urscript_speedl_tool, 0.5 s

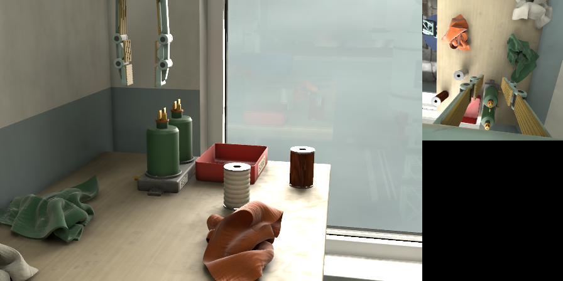R -138 146 1157, 0 100 0, -97 0 23, 58. Base. Camera 436, 0 24 97, 100 0 0

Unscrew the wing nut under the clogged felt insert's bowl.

speedl(in_tool([0.000, 0.000, 0.000, 0.00, 0.00, 0.00]), a=5)
rq_move(172)
set_base([0.226, 0.000, 0.002])
